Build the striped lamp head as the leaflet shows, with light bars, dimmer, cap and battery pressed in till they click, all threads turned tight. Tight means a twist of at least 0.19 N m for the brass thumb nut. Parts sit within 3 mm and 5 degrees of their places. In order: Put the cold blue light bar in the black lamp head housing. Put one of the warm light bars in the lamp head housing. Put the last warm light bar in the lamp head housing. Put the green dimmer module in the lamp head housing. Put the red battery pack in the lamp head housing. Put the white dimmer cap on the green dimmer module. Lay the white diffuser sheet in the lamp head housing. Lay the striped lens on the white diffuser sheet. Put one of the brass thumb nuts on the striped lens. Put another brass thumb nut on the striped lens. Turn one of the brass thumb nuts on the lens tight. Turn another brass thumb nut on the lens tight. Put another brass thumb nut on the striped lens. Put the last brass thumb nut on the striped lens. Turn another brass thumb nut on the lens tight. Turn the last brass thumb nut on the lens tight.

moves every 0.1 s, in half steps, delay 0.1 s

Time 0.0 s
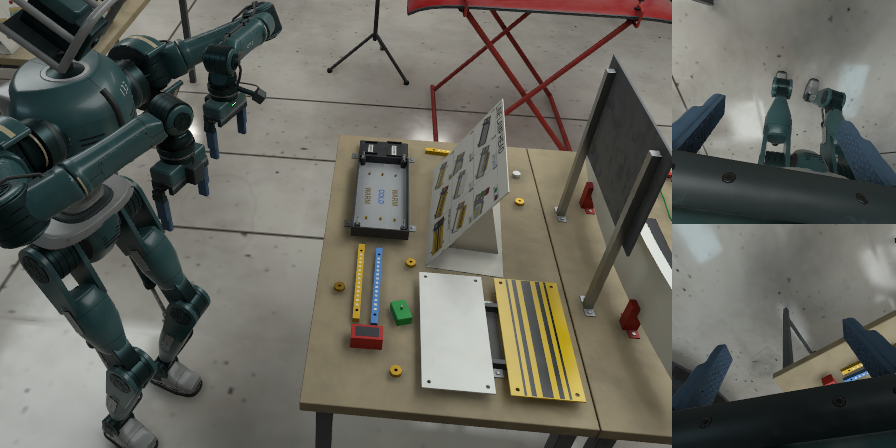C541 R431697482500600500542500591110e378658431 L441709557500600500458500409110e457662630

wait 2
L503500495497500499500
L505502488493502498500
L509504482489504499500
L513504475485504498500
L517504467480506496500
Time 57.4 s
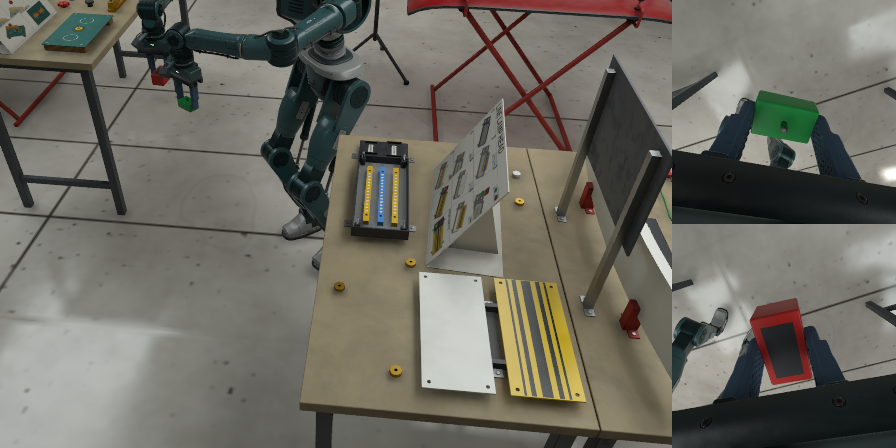C541 R365741702500600500402500517039e379684777 L394745665500600500422500562055e467689649

B495514534
B493519543
B491523552
B490526560
B488529567
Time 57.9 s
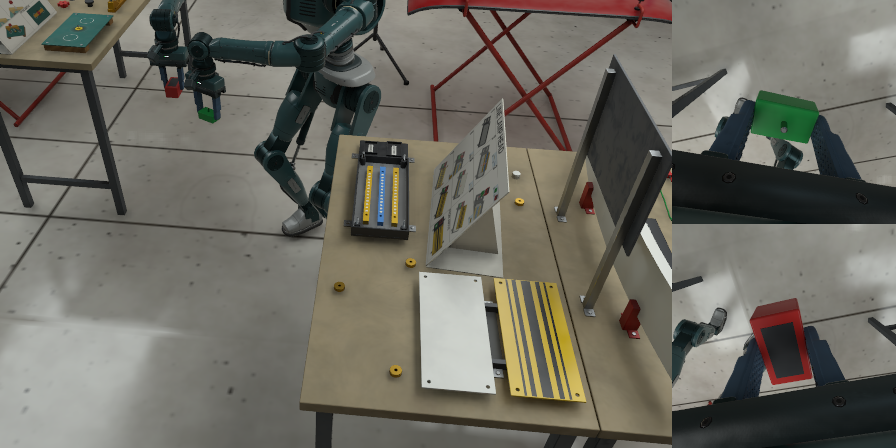C541 R382741681500600500400500504039e385684756 L415745647500600500414500551055e490689642

B487531572
B487533577
B487533579
B486534580
B486534579
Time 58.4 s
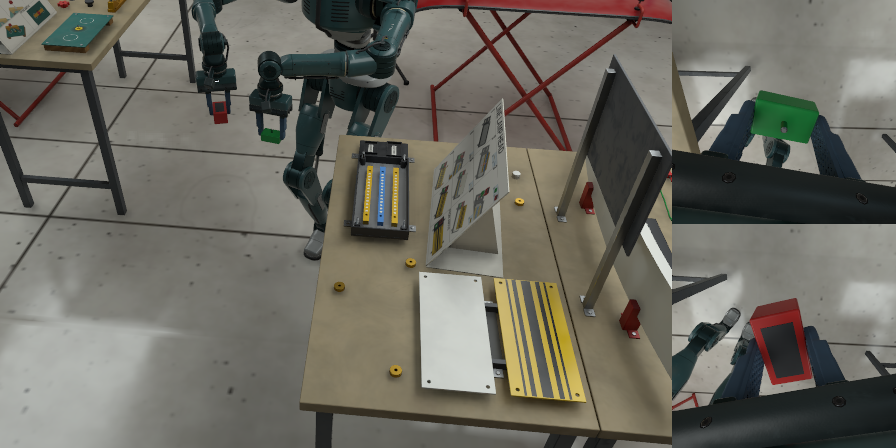C541 R425741645500600500403500477039e408684718 L466745621500600500403500525055e540689637

B486533578
B487531574
B488529569
B490527563
B491524555
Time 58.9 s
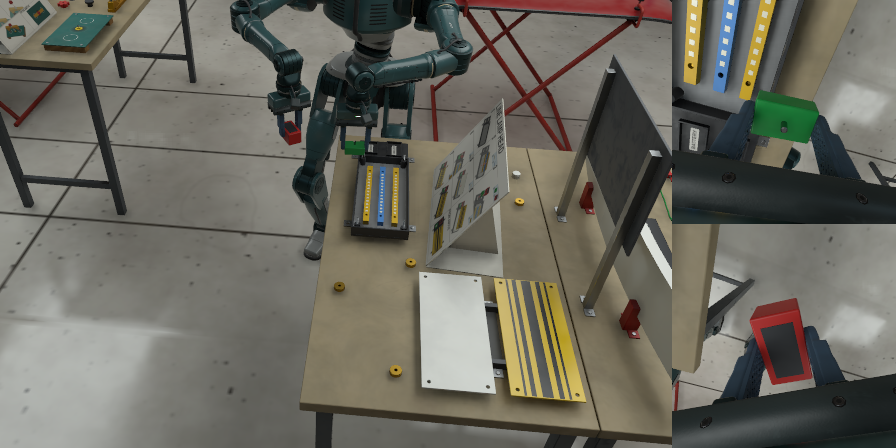C541 R479741622500600500413500450039e441684688 L524745611500600500400500497055e591689646

B492520546
B494516537
B496512528
B498507517
hold
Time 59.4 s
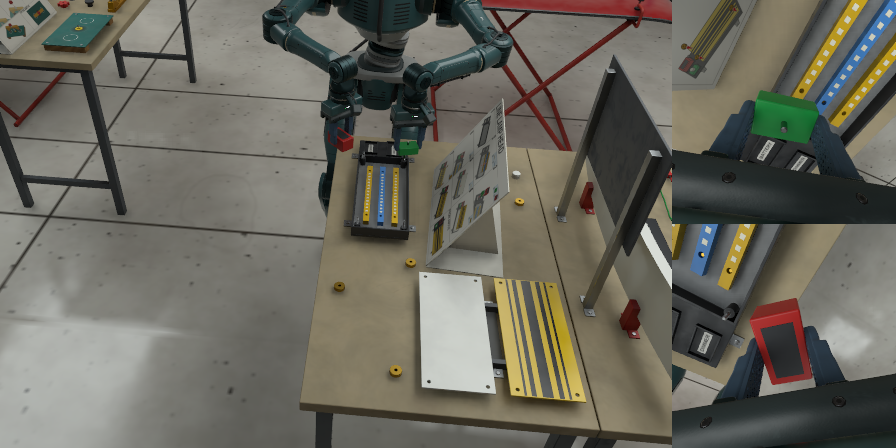C541 R512741616500600500423500437039e464684674 L559745613500600500402500481055e618689658

hold
hold
hold
hold
hold
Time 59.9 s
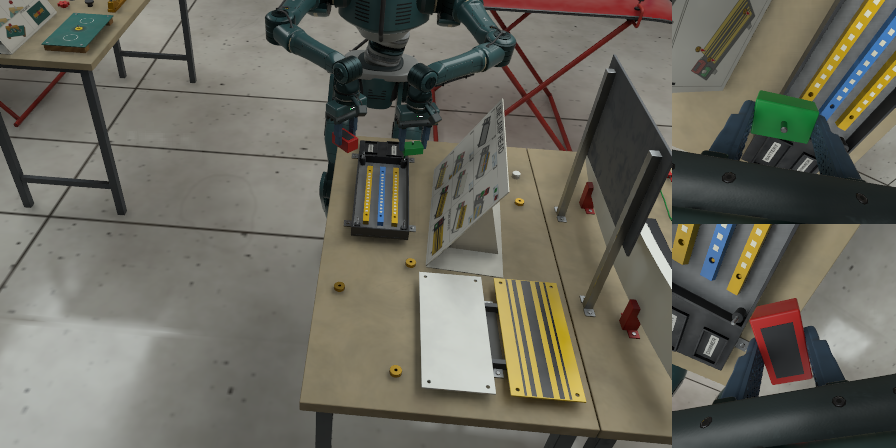C541 R513741615500600500423500436039e465684674 L560745613500600500402500480055e620689659

hold
R497500490500538500500 L491502518500480500500
R495502478500578500500 L480506536500456500500
R494504475501592502500 L469508554500434500500
R494502475501592502500 L458510566500420500500
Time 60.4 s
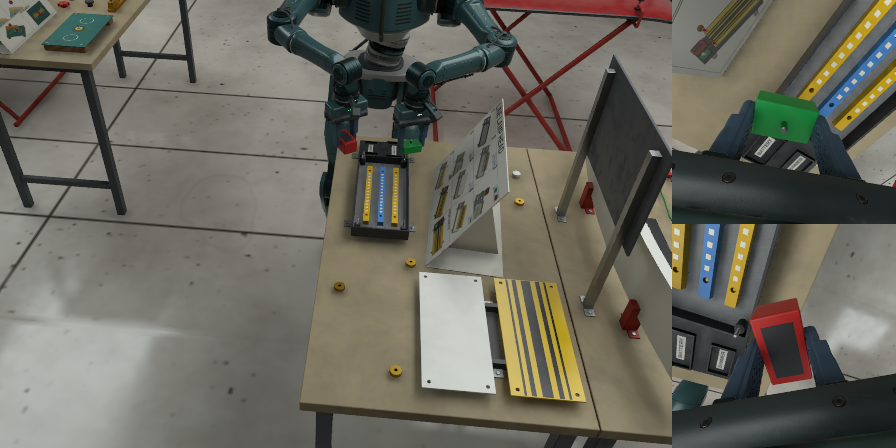C541 R513742613500600500408500460039e466685673 L559745616500600500406500465055e620690659

R492502475501594502500 L446512576502414499500
R493502479500586500500 L437512579502412499500
R496502487500554500500 L430514579500414500500
L429516575500420500500
L441524560500436500500
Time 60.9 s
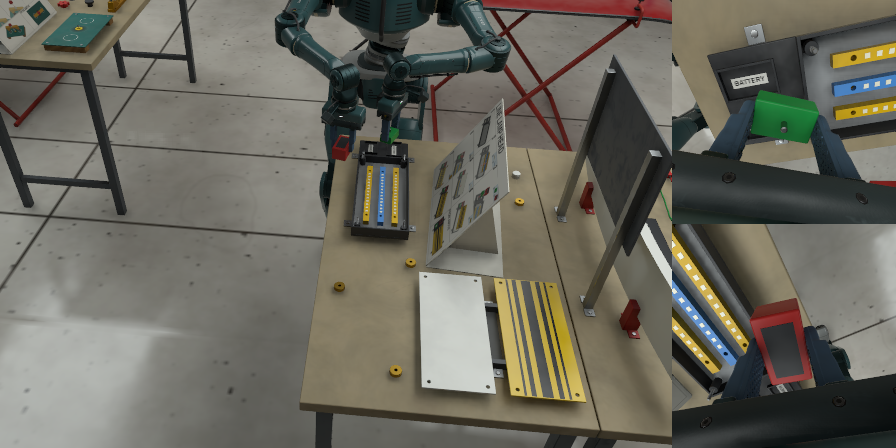C541 R511743607500600500405500533039e472685672 L544749636501600499458500409055e616694659

L457534543500454500500
R500498500500500500500 L477538522501476502500
L492536507
L500524500
hold
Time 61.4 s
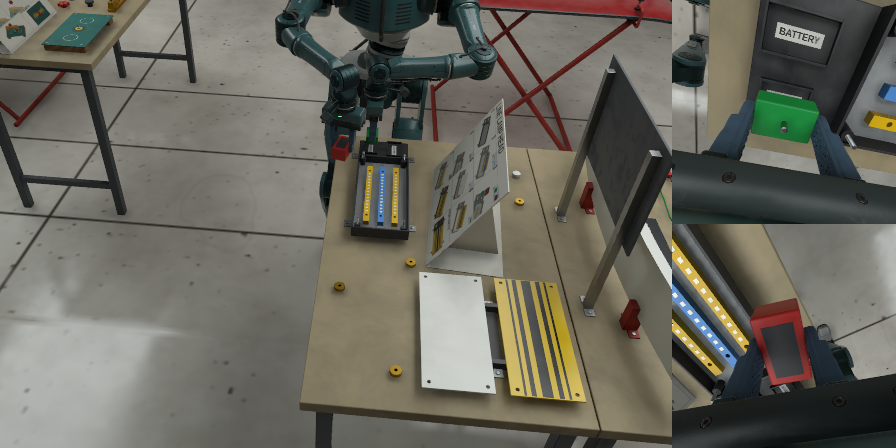C541 R511743607500600500406500534039e472685672 L534757646500600500492500400055e608700659

L500500500
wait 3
L500508500
L498522501501498497500
L498532501
L498532501500500500500
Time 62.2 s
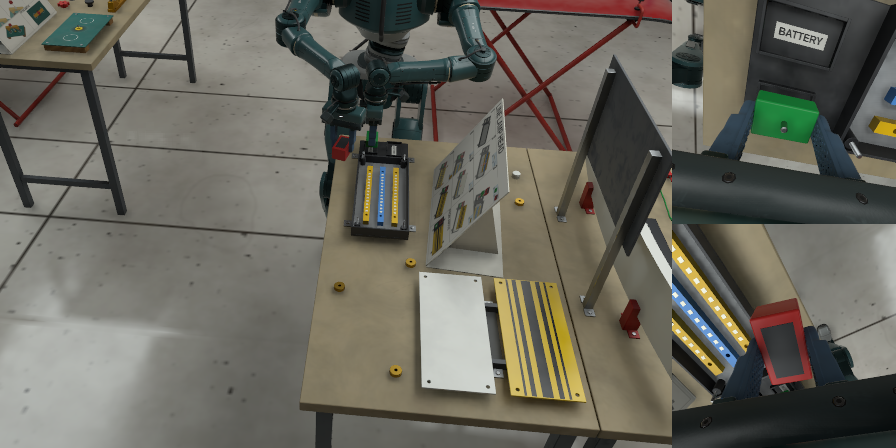C541 R511742607500600500406500534039e472685672 L534760646501600500492500400055e608701659

L500530500
L500528500
L500528500
L500528500
L502530499
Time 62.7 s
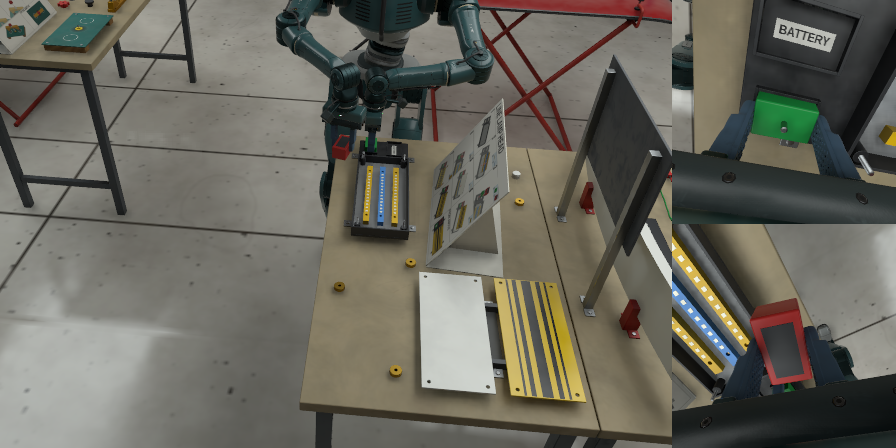C541 R512742608500600500406500534039e472685672 L534765646500600499492499400055e607704660

hold
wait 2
L503514501
L505502503
L505498503
L505498503502500499510
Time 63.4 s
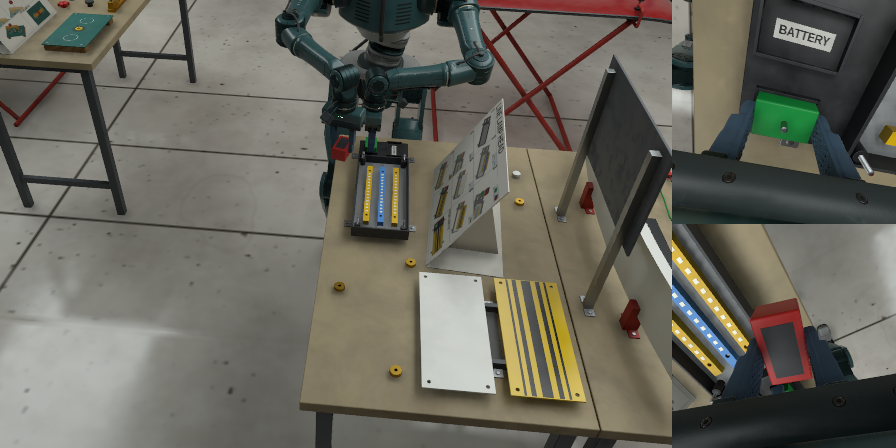C541 R511743607500600500406500534039e472685672 L534765646500600499492499400055e608704660

hold
hold
hold
L500496500
L500478500
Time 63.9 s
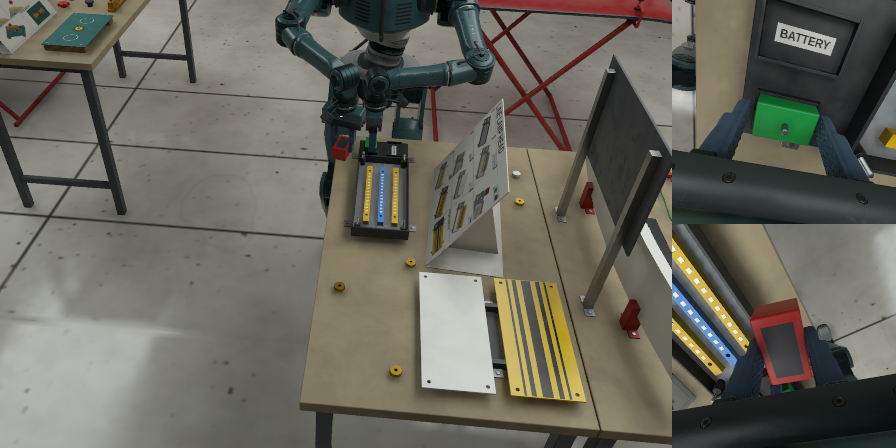C541 R511742607500600500406500534039e472685672 L535765646501600500492500400065e608703660

L502458499500500500483
L518440498499506496500
L542432499500516492500
L577452497498530488500
R503500503 L609480493497540482500
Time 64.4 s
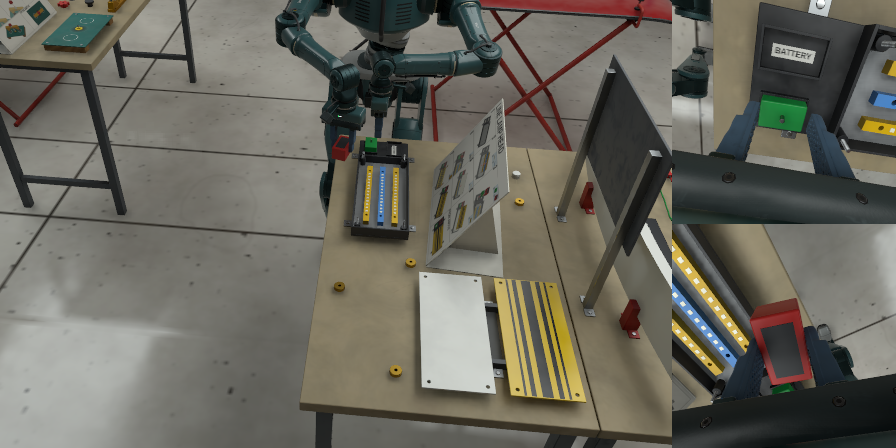C541 R511743607500600500406500534039e472685672 L541751646504600499484500401048e611697659

R520502517500496500500 L623496491493544479500
R541504535500492500500 L625498490493546479500
R562506558500488500500 L625496490491546480500
R579508572500484500500 L622496489490546480500
R588510581500482500500 L620496487488546483500
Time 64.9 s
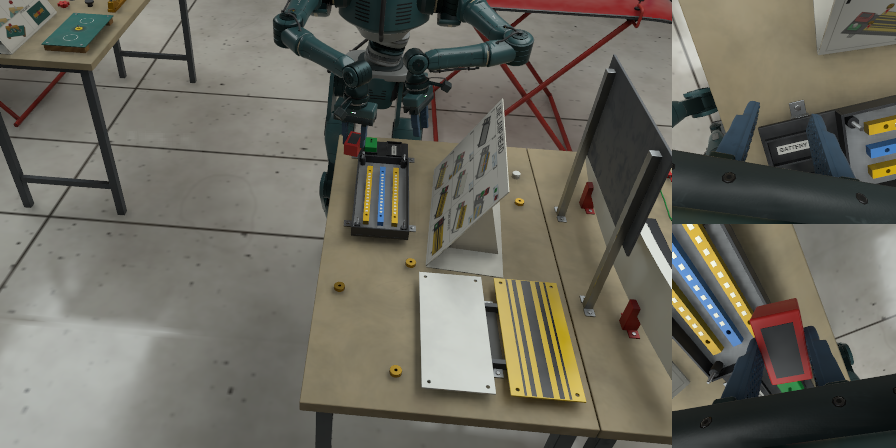C541 R522744616500600500404500527039e470686672 L573750643519597487445500416048e634690664

R593512584500482500500 L622496487486546483500
R593512584500482500500 L622496487484546484500
R588512579502484499500 L617496486483546486500
R576520568502486499500 L615494480483546486500
R559530553500488500500 L614492475482544489500
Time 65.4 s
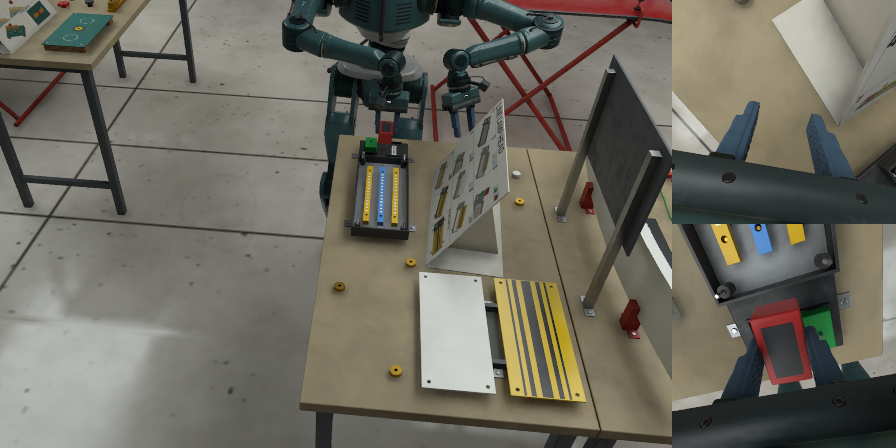C541 R546748638500600500401500511039e477688671 L606749639522591464415500448048e660686684

R532540530 L610490463487534492500
R509542510 L607490454492520494500
R500526500 L603486440
L597486434
R499498498 L588484434498500501500
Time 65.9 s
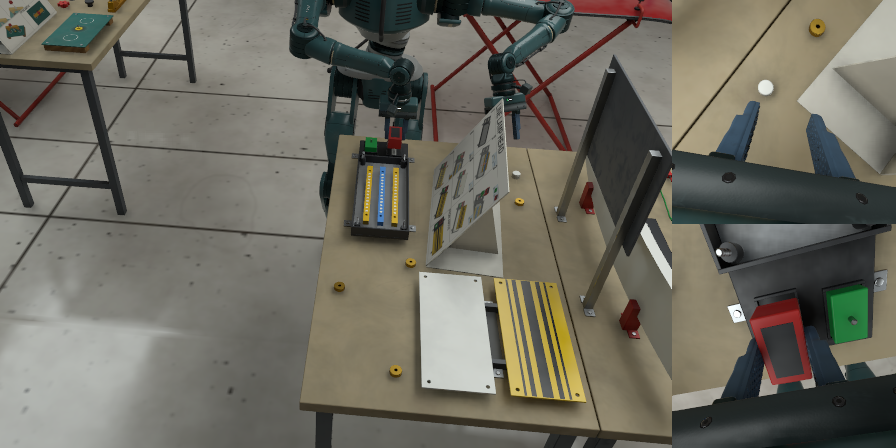C541 R552756644500600500400500507039e482693671 L635746626517586453406501467048e674684707

L579486439
L558490452
L538492467
L519496486
L505498496
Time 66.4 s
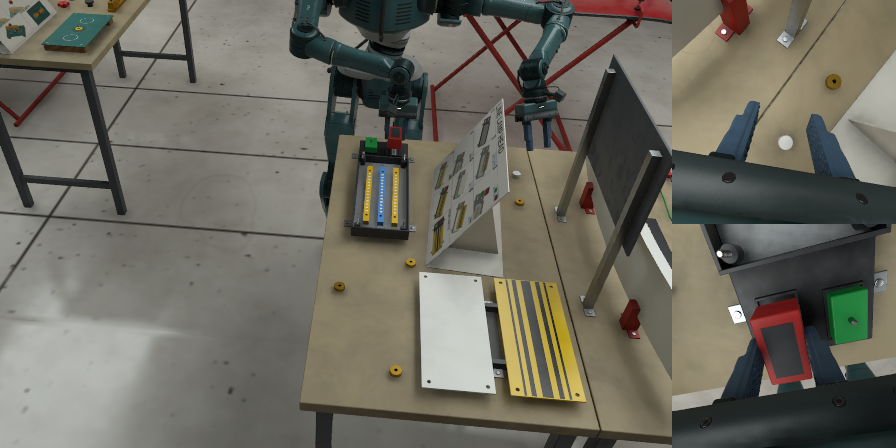C541 R552756643500600500400500507039e482693671 L651743613517586452406500467048e673684707

L500500500
hold
R500502500
R501516502
R503532503
R503536503499498498500
R503530501
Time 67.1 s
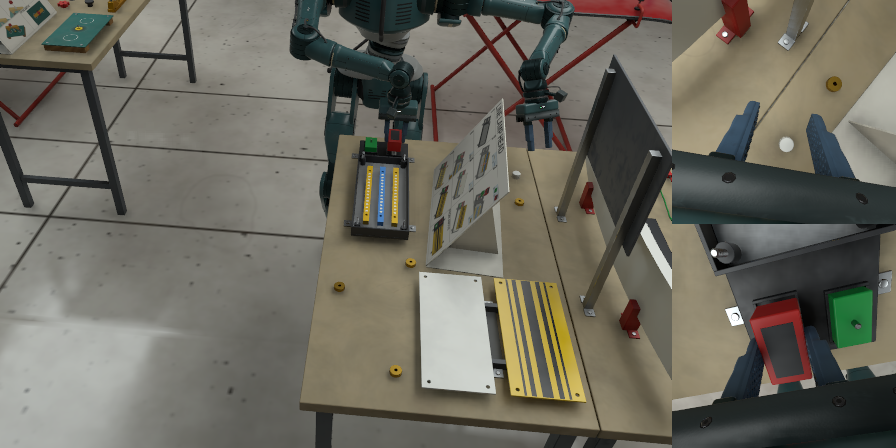C541 R552760644500600500400500507039e482695671 L651743613517586452406501467048e673684707

R500526500500500500500
R501526502
R499530503
hold
R498530501
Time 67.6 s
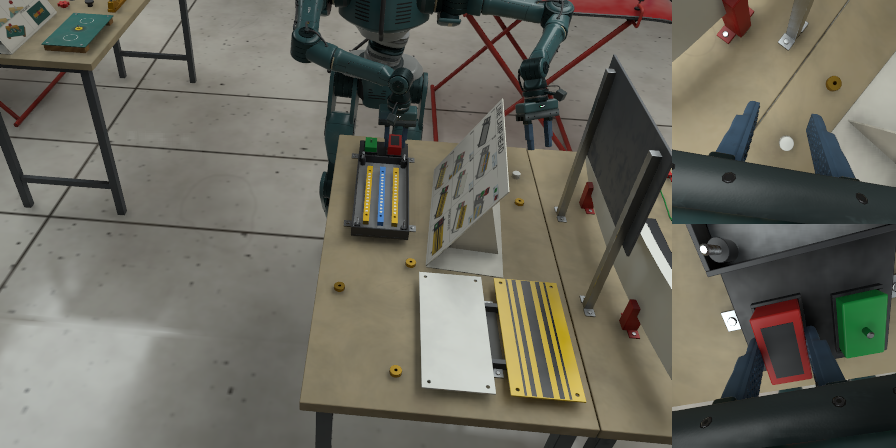C541 R552764644500600499400501507039e483697672 L651743614517586452406500467048e673683707

hold
hold
R499516503 L487520504524496509500e491494471
R497502503 L473538515548492519500e478492444
R497500503 L463550522563488526500
R497500503502500499510 L459554530568486531500
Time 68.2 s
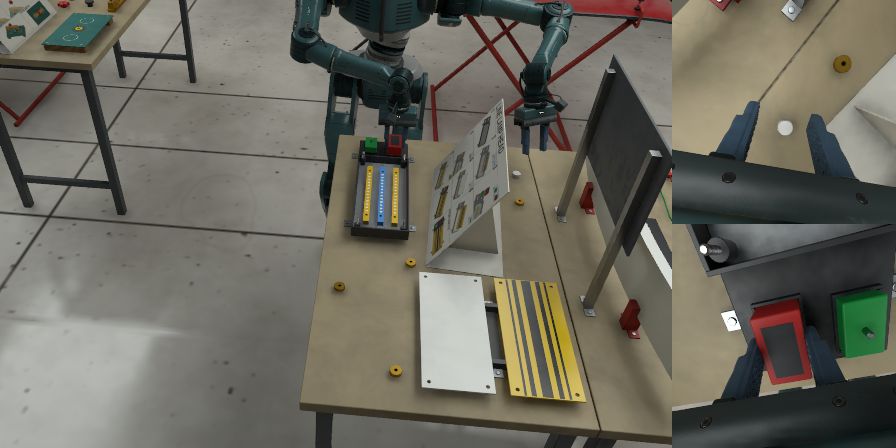C541 R552764644501600499400501507039e482696672 L648749616511596474407500463048e671683701

L467556523546492521500
R497498503 L480560510
R497486503 L493554504
R497470503 L498544501
R497448503 L500524500
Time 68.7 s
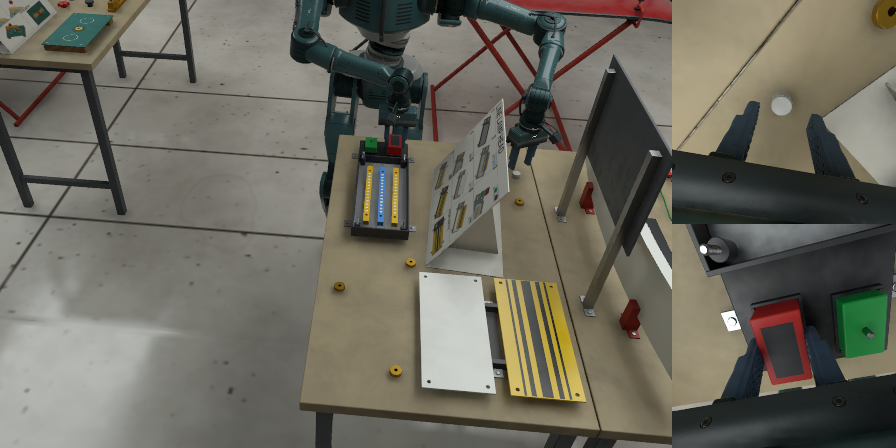C541 R552763644500600499400500507043e482696672 L642764619500600501409500458048e663687688

R498446501
R500456500
R502466499
R501482502
hold
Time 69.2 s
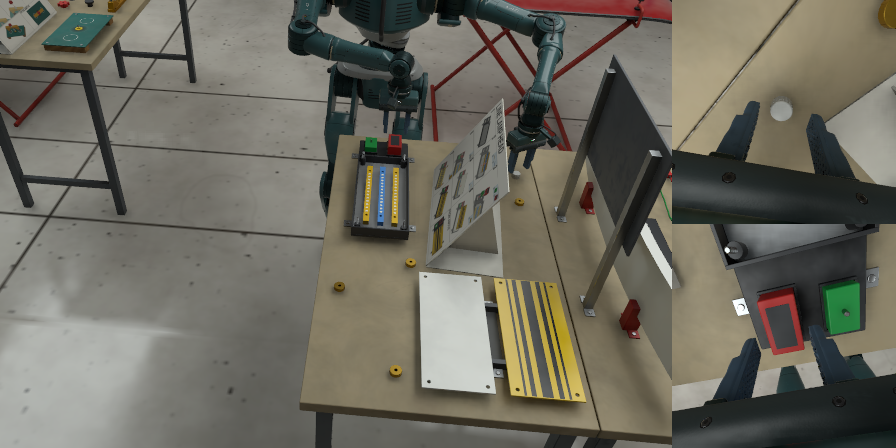C541 R552751644501600500400501507049e481690671 L642766620500600501409500458048e663688688

hold
hold
L501514504500498500500
L502530506
L502536506
L501530502498500501500
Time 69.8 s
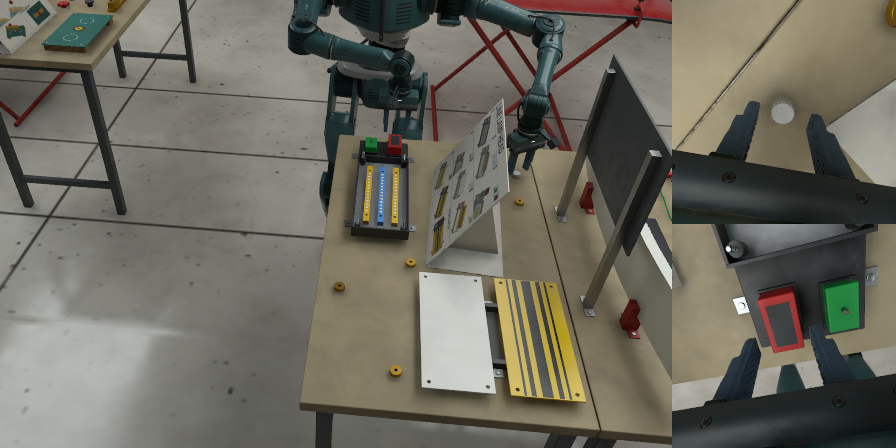C541 R552750644501600500400501507049e481690671 L642768620500600501409500458048e663689688

L500516500
L500506500
hold
L500500500500500500460
L500500500500500500460
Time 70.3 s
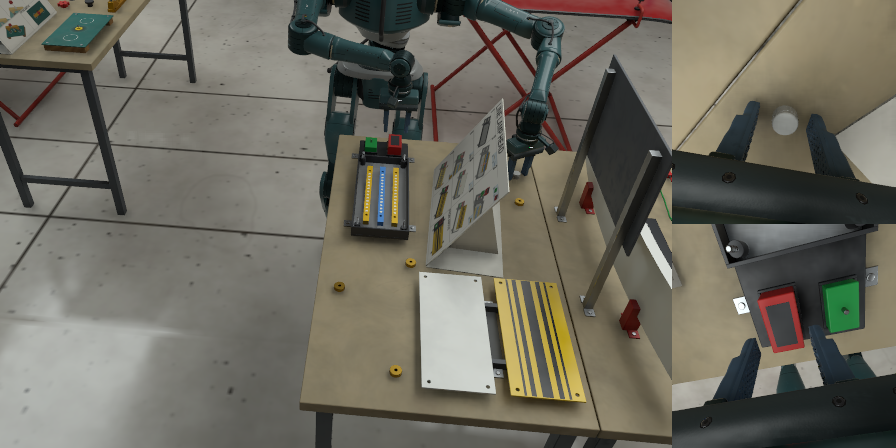C541 R552751644501600500400501507049e481690671 L642773620500600500409500458048e663690688

L500500500500500500460
L500500500500500500466
hold
hold
hold
